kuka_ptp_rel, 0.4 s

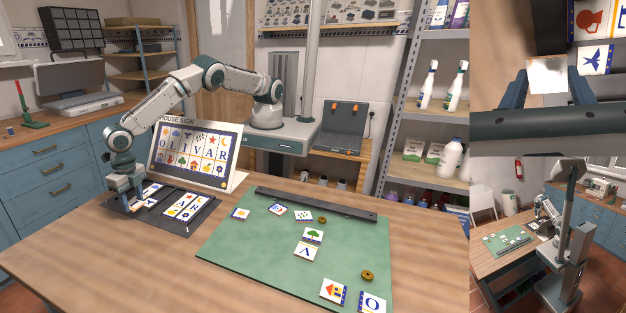R joints 10 66 -17 56 18 59 63, 711 -201 52, 1 0 -100, -100 -2 -1, 49. Torso joints 603. Base. Camera 1147 423 531, -79 -44 -43, -47 88 -3

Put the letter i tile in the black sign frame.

PTP_REL {A1 0.26, A2 1.76, A3 0.16, A4 -1.44, A5 0.23, A6 0.05, A7 0.47}
GRIP(38.8)
